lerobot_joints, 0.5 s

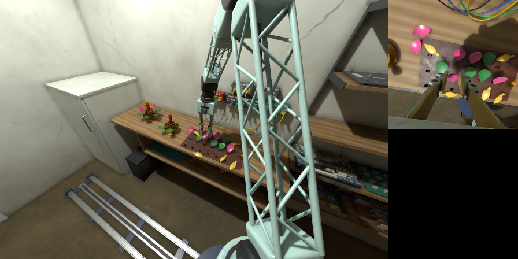R joints 12 33 107 2 42 33, 727 -142 111, -5 3 -100, -72 -69 1, 36. Torso joints 18. Base. Head -20 37. Camera 62 180 682, 75 -27 -60, -34 -94 0
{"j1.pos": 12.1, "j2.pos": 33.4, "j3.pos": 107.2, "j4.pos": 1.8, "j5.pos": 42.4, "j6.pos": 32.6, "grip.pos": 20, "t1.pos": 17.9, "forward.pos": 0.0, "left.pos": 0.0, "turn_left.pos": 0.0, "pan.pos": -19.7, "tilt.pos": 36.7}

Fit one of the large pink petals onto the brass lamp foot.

{"j1.pos": 7.1, "j2.pos": 33.4, "j3.pos": 102.9, "j4.pos": 1.9, "j5.pos": 46.4, "j6.pos": 4.6, "grip.pos": 18, "t1.pos": 17.9, "forward.pos": -0.1, "left.pos": 0.0, "turn_left.pos": 0.0, "pan.pos": -19.7, "tilt.pos": 36.7}
